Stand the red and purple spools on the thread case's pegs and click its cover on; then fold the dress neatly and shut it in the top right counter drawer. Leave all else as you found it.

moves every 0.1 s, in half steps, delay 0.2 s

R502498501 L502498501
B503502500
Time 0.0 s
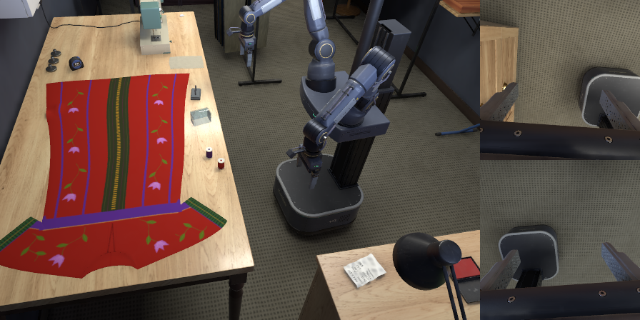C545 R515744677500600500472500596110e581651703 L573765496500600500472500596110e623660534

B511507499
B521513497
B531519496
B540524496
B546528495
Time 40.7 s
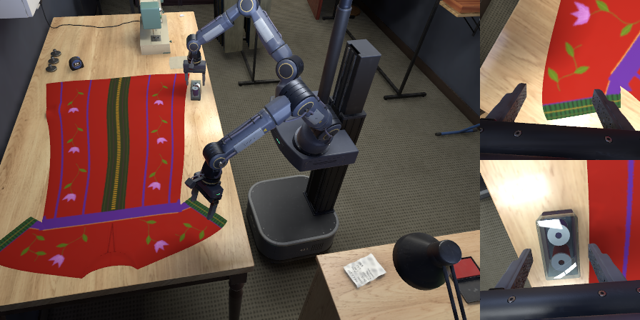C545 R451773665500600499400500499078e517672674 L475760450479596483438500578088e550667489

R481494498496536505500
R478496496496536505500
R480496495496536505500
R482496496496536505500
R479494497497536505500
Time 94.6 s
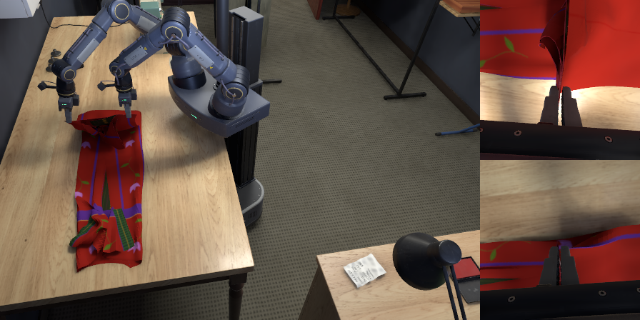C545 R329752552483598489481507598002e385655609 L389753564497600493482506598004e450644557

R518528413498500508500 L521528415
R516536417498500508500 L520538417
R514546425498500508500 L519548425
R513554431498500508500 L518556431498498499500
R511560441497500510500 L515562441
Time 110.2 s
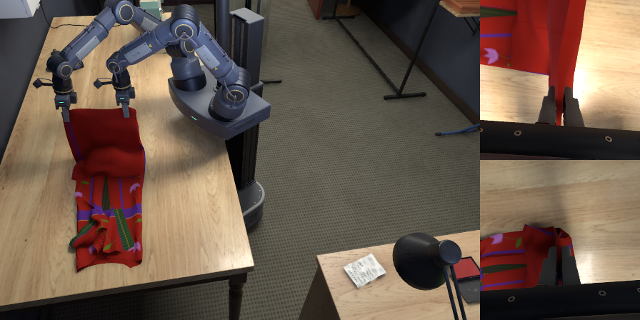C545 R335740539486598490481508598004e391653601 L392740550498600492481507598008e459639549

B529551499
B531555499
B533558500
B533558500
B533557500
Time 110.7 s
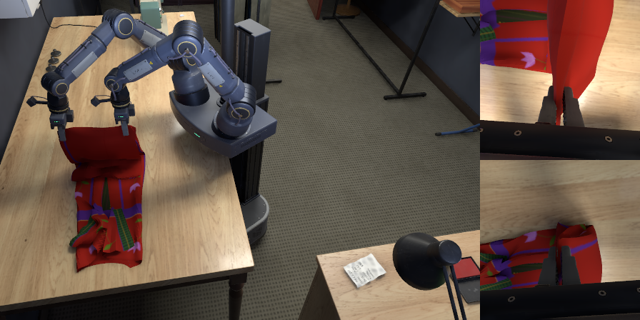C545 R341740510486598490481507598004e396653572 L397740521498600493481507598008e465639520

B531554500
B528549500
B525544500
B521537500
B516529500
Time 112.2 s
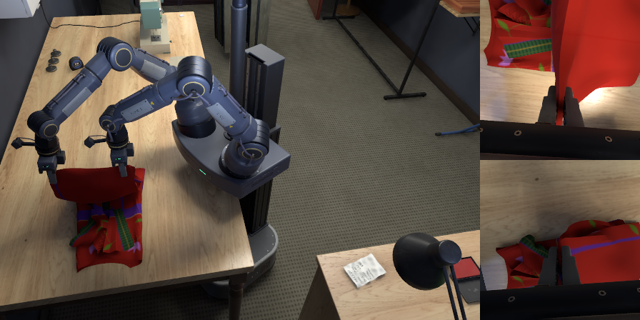C545 R350740461486598490481507598004e405653523 L406740471498600493481507598008e473639470

R509500469499500502500 L510502469
R514504438499500506500 L518506440
R519518420498500508500 L520520421
R518534416497500510500 L523536416
R515552423497500510500 L519554423
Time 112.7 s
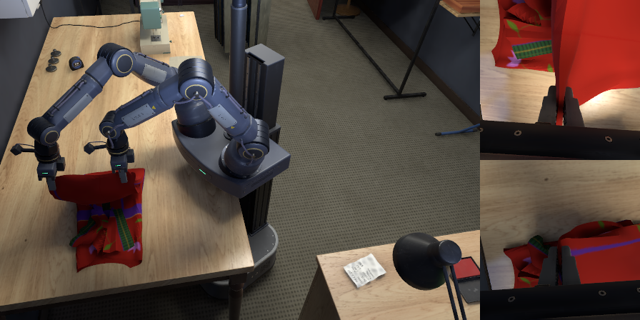C545 R351741452483598489481507598004e406655518 L408741463497600493482507598008e475639467

R512566435498500508500 L517566433
R508578446498498508500 L515578445
R507582457498500508500 L514584458
R506576470498500508500 L510580469
R504566482 L508570479
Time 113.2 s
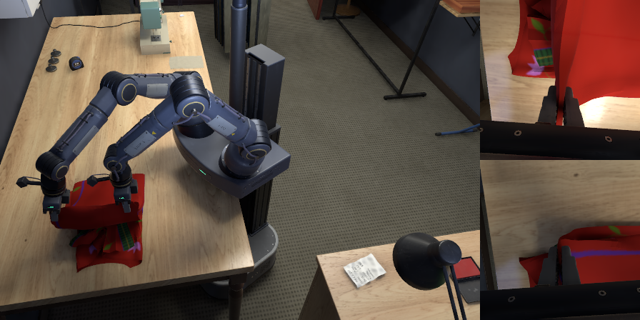C545 R355758433476597489480507598004e409671502 L412759444498600493481507598008e471645457

R503560490497500505500 L508562488
R501558494497500505500 L505558494
R501552494497500505500 L504554495
R500544496500500504500 L504548495
R501526498 L505528498
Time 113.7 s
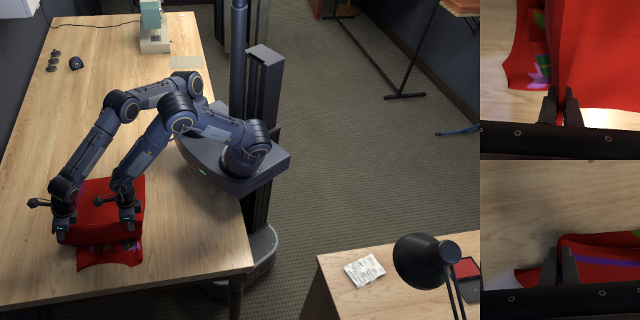C545 R356776428472595488480507598004e410684495 L413777439497600493481507598008e462655452

hold
L505504503
hold
hold
hold
hold
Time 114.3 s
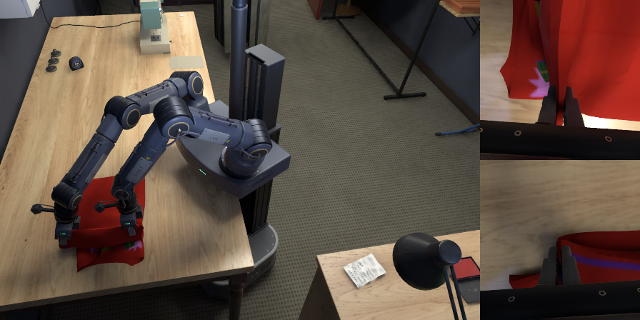C545 R356781427471595488480506598004e410689494 L413782439497600492481507598008e459659451

hold
hold
hold
L502498501500500500500
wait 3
R501498503 L502498501500500500500
hold
hold
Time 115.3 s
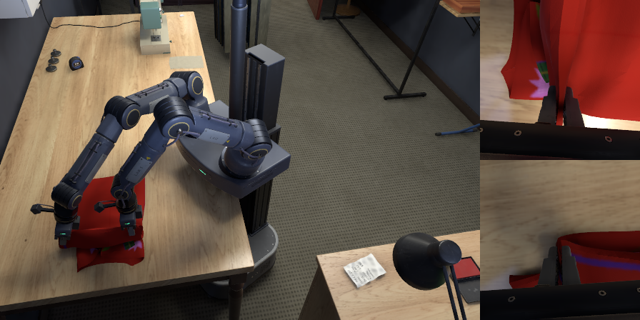C545 R356781427471595488480506598004e410689494 L413781438497600493481507598008e460659451

hold
R501498503499500502533 L501500503500500500530
hold
hold
hold
hold
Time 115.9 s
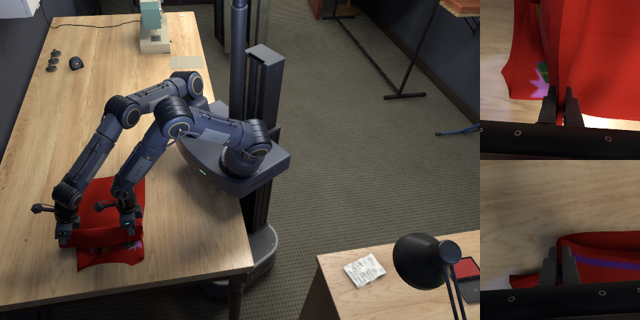C545 R356781428470595487480507598004e410689494 L413781438496600493481507598008e460658451

L502500501
hold
hold
hold
hold
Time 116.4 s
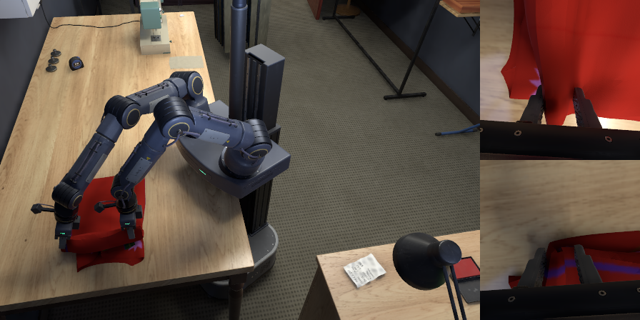C545 R356781428470595487480506598037e411689494 L413781438497600493481507598038e460659451

R501496503 L501496503
R505476503 L503478504499500497500
R511448505500500500540 L506452505499500497540
R522424510501498498540 L511426496500496500540
R536418517503496495540 L518412482499492502540
R559432526504492491540 L529420458499486506540
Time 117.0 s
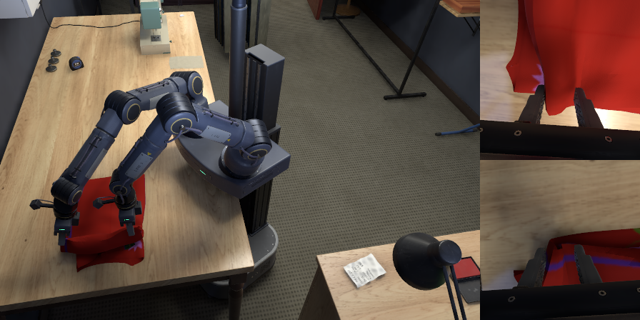C545 R357774428470595487479506598037e411684495 L414774439498600492481507598039e462655452

R577452535508488488540 L537440438498480508540
R586464537510484485539 L544456423498478508535
R590466539510484485500 L544466417498476508500
R591468542510484485500 L548474414497474510500
R588468543510484483500 L550478415497476510500
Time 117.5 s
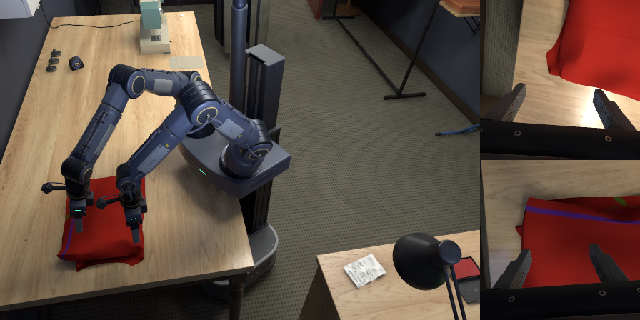C545 R375759436481598490470504595077e417664502 L423757423493599490465506593098e478644449

R591468542510484483500 L552476416498476508500
R587470540510486485500 L555474422498478508500
R573474533509488486500 L563472430497478510500
R557480530508490488500 L573468440497476510500
R533488518 L580468459498476508500
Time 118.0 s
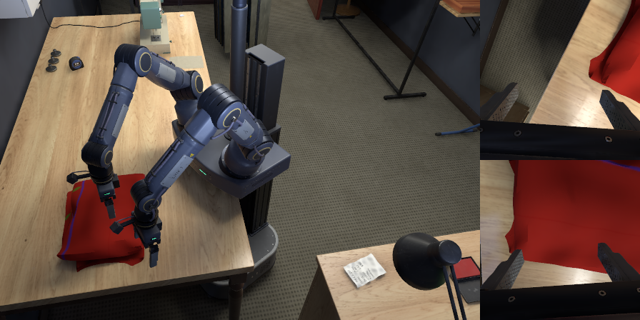C545 R399751447496600497457501590099e422651511 L437751400487598487444504583110e492641442

R510494507501498498500 L585468472497478507500
L577474484497482505500
R499500502 L560480491498486504500
L535488497499492502500
L513494500499496502500
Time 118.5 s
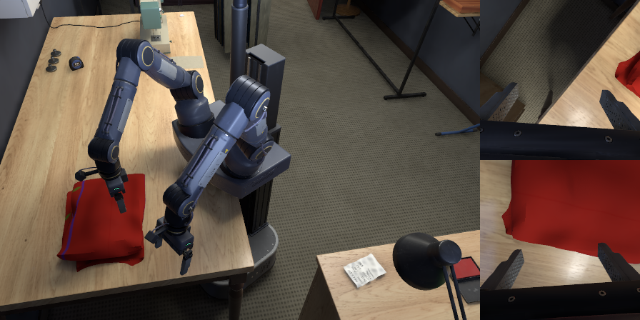C545 R405749449500600500453500588099e423648513 L458743391483597482429500570110e509636444

hold
hold
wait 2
L500498504
R500500504 L499498506
R499500506
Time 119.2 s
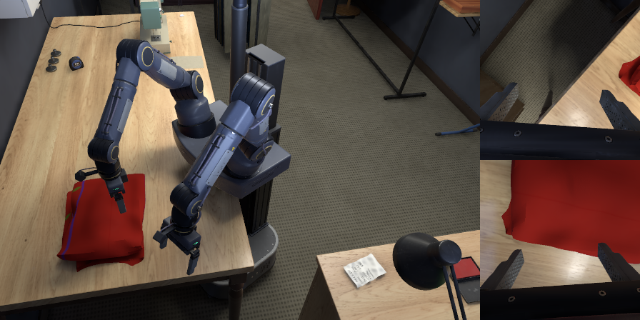C545 R405749449500600500453500588099e423648513 L461742390482597481427500568110e512634446

L498496504
R499498502
hold
B500500501
B497500506
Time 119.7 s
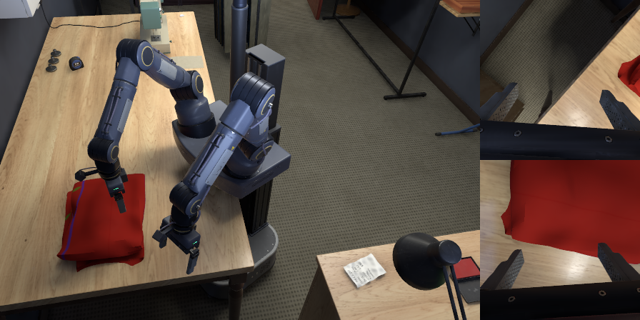C545 R405749450500600500453500588099e423648513 L461742391482597481427500568110e512634446

B493500516
B489499527
B485498538
B480498548
B477498556
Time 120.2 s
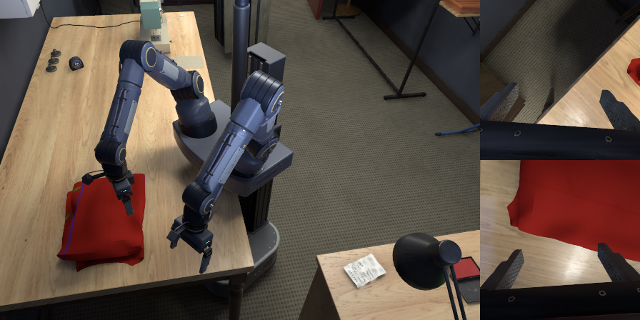C545 R413749446500600500448500585099e426647512 L472742391483597480423500564110e518634449

B474497563
B471497571
B470497572
B468496577
B467496580
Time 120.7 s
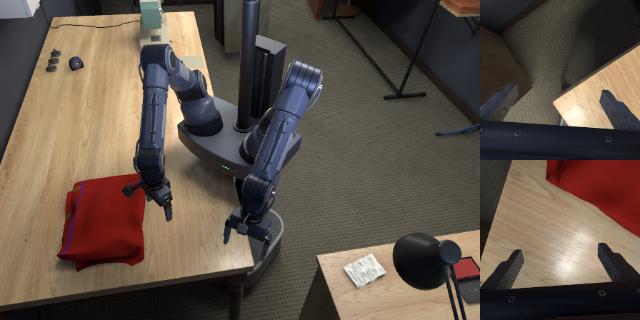C545 R445749440500600500430500571099e442648507 L515742400488597477410500544110e545634465

B468496579
B469496576
B470496573
L498498504 B473497566
B476498560
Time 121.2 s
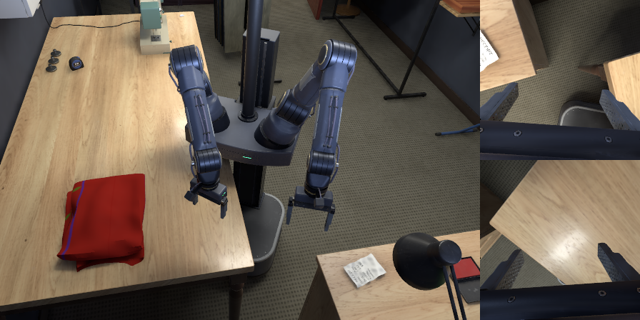C545 R486749442500600500412500547099e463648505 L565742425496597474401500516110e574634496

B478498554
B482498544
B486499534
B490499525
B495500512
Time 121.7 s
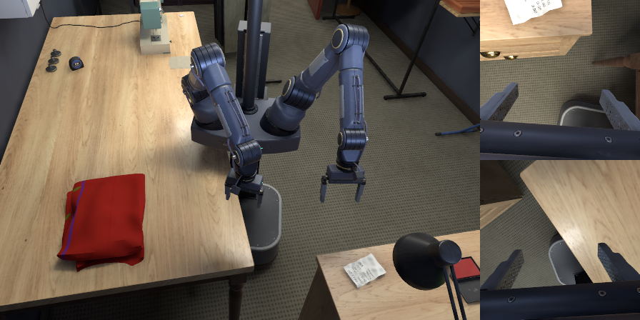C545 R513749451500600500404500528099e479648508 L594742450501596474400500495110e589634523

hold
hold
hold
hold
hold
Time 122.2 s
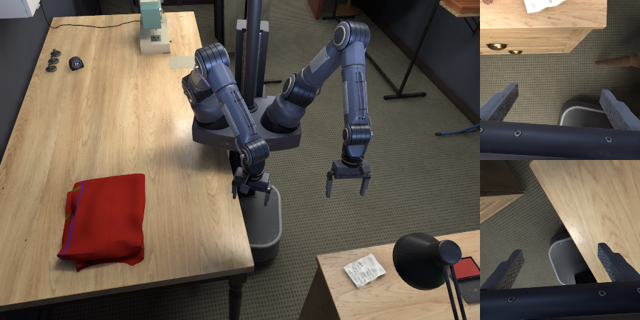C545 R517749452500600500403500525099e482648509 L598742454502597474400500492110e592634529

hold
hold
L530510508496498500500
L562522514492498498500
L584530518487496498500
L595534519486496498500
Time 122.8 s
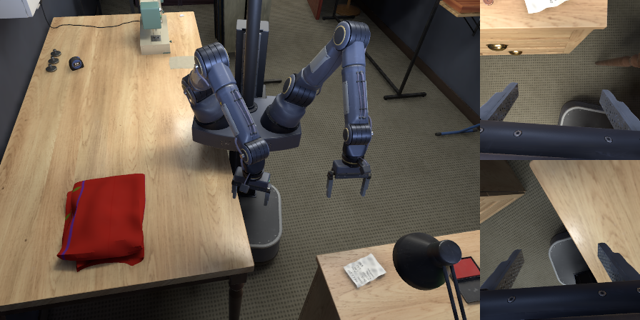C545 R517749452500600500403500525099e482648509 L601743455502596473400500491110e593635529

L599536521486496498500
L600536522486496498500
L600534522484496497500
L600534522484494497500
L599536521486494498500
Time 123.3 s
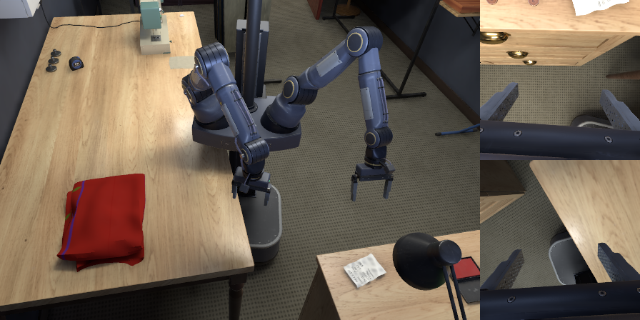C545 R517749452500600500403500525099e482648509 L626753459505592461401500488110e606640531

L598536523486496498500
L598534523486496498500
L596532522486496498500
L582528519487496498500
L561520516489496499500
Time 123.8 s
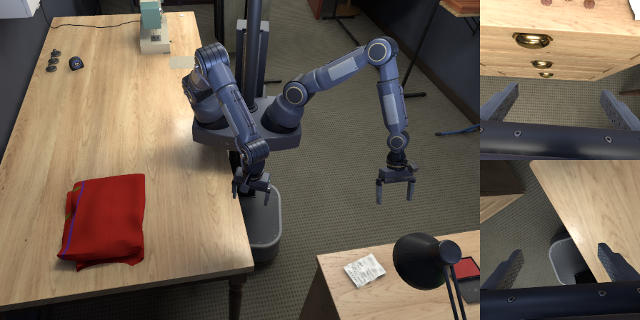C545 R517749453500600500403500525099e482648509 L654763465509586450401500484110e626652540

L533510509
hold
hold
hold
L502522481
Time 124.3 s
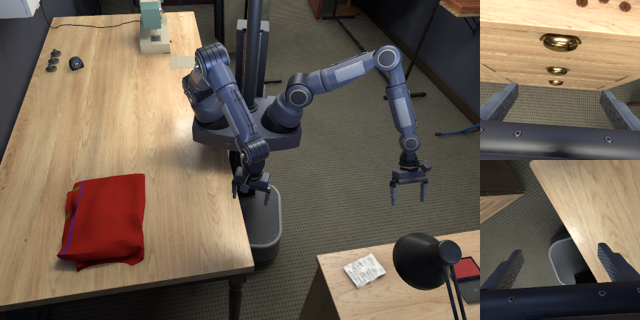C545 R517749453500600500403500525099e482648509 L668768468510582444402500482110e636662548

L509546458
L511564441
L513570435
L512574433
L512572433499500497500
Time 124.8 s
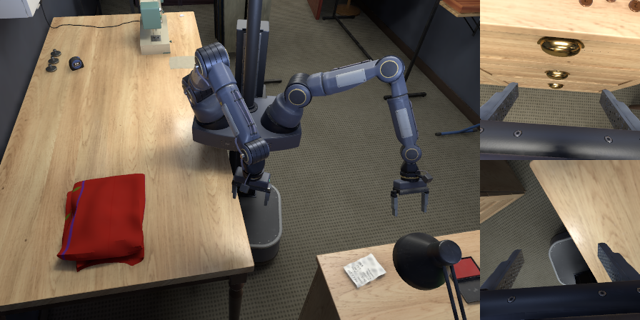C545 R517749452500600500403500525099e482648509 L670777460510582444402499482110e639671540

L513556437
L510540443
L507522457
L505510467
L504500478
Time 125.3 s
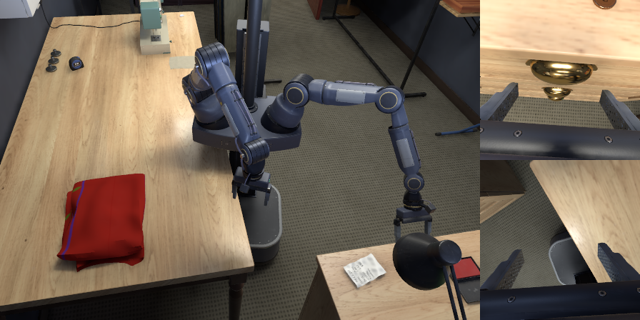C545 R517749452500600500403500525099e482648509 L674795442510582444402500482110e640691524

L501498480
L501496489
hold
hold
hold
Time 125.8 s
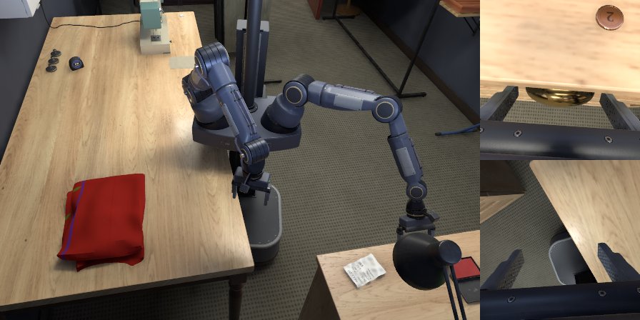C545 R517749453500600500403500525099e482648509 L675796435511582444402500481110e638695518

L499496497498500499460
L499496497498500499460
L500496496498500499460
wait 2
L497498496500500500460
L499498497500500500460
L500498496498500499490
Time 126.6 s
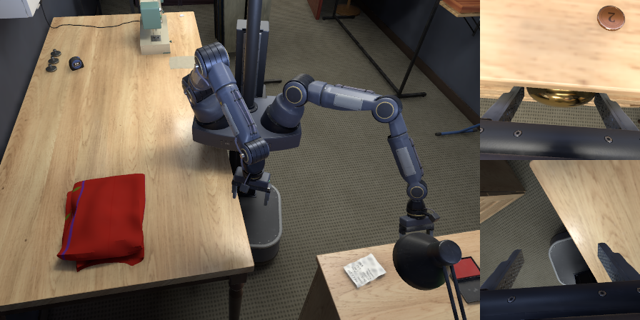C545 R517749453500600500403500525099e482648509 L675796435511582444402500481092e638696518

L500498496498500499490
L500498496498500499490
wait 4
L498498499
L498498504
L496498513
L494498526
L490498544502500501500
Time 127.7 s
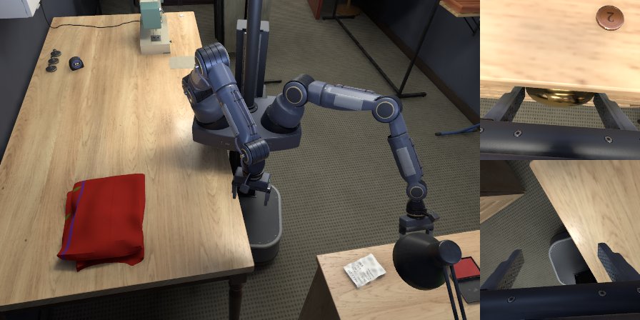C545 R517749452500600500403500525099e482648509 L675796435511582444402500481092e638695518

L487498558504500500500
L485498573508500502500
L482498578513500502500
L484496579514500502500
L484496579514500502500
